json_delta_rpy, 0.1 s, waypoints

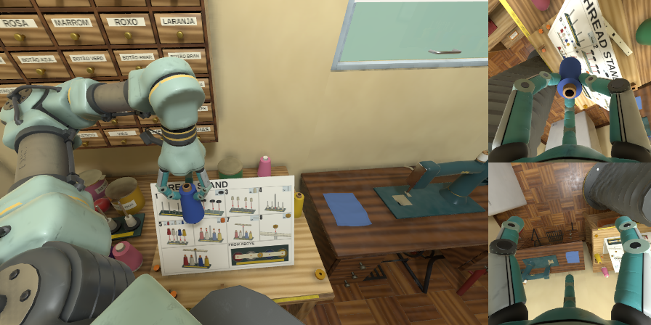R 336 -338 1405, 0 0 -100, 0 100 0, 142, tips 0 -82 147, 71 41 147, -71 41 147. L 281 336 1182, -4 9 -100, 78 62 3, 33, tips 0 25 146, 21 -12 146, -22 -13 146. Base. Camera 94 48 1536, 63 43 -65, 57 -82 0

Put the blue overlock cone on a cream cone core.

{"right": {"position": {"x": 0.2, "y": -0.1, "z": 0.0}, "middle": {"middle_x": 0.1, "middle_y": 0.0, "middle_z": 0.0}}, "left": {"position": {"x": -15.7, "y": 47.0, "z": 5.2}, "rotation": {"roll": 0.4, "pitch": 0.1, "yaw": -3.1}, "grip": 0.13, "thumb": {"thumb_x": 0.0, "thumb_y": -13.1, "thumb_z": -5.3}, "index": {"index_x": -16.9, "index_y": 9.7, "index_z": -8.8}, "middle": {"middle_x": 18.0, "middle_y": 10.9, "middle_z": -9.0}}, "base": {"forward": 0.1, "left": 0.0, "turn_left": -0.1}}
